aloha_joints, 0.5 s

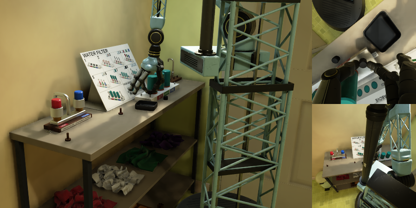R joints -50 36 1 140 -24 -1 -26, 329 337 925, 5 7 -100, -19 98 6, 19, tips 0 -25 176, 30 99 175, 0 17 178, -30 96 176. Torso joints 637. Camera -1373 762 1400, 92 -25 -30, -25 -97 3
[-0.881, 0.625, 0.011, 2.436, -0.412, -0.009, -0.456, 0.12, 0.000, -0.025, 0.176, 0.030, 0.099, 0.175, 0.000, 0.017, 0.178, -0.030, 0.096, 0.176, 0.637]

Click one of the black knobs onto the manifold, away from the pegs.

[-0.919, 0.657, -0.024, 2.433, -0.402, -0.044, -0.448, 0.03, 0.000, -0.013, 0.172, 0.030, 0.099, 0.175, 0.000, 0.000, 0.171, -0.030, 0.096, 0.176, 0.637]
